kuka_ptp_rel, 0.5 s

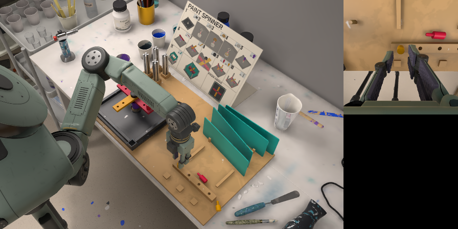R joints -44 109 78 126 68 89 -89, 564 -144 88, 0 0 -100, 8 -100 0, 30. Torso joints 589. Camera 146 -634 1195, 37 48 -80, 78 -62 -1

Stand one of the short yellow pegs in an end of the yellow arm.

PTP_REL {A1 0.21, A2 -0.88, A3 2.25, A4 0.96, A5 2.03, A6 -1.48, A7 -0.48}
